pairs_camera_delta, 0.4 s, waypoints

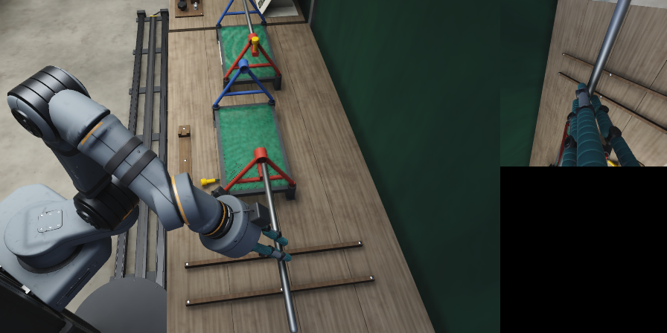R 62 177 744, 58 42 70, -29 91 -30, 25. Base. Camera 944, 1 -59 -81

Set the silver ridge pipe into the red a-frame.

position x=-16 y=-98 z=+73 rotation rx=+0.6 ry=+0.1 rz=+0.0 grip=-25 | base forward=+0 left=+0 turn_left=+0.0
